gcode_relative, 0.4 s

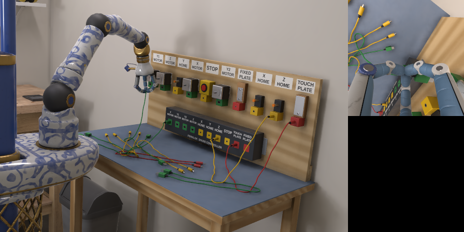R 618 197 208, 21 0 -98, 97 -9 21, 0, tips 0 -10 132, 6 1 132, -7 3 133. Base. Camera -687 -1415 582, 66 72 -23, 74 -66 7

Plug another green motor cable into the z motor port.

G91 G1 X29.1 Y-1.0 Z0.1 A1.8 B-0.8 C0.8 S0.0
